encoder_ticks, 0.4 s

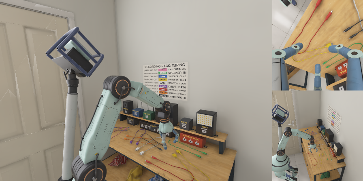R joints -5 10 103 -5 49 -17, 471 29 150, 14 -4 -99, 90 42 11, 72, tips 0 -52 146, 35 20 142, -35 20 142. Torso joints 233. Base. Camera -135 -560 628, 53 83 -15, 84 -55 -5
1990,2164,3223,1993,2610,1856,72,0,-52,146,35,20,142,-35,20,142,233,0,0,2048

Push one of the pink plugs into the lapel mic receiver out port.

1988,2164,3223,1992,2610,1856,43,0,-33,135,25,14,132,-25,14,132,233,0,4,2050
